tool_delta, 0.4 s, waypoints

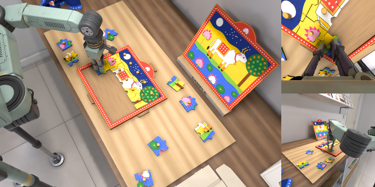R -175 898 626, 0 100 0, -32 0 -95, 22. Base. Camera 1764, 0 88 47, 100 0 0

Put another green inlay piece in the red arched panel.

R490499476500500500528 B500500500
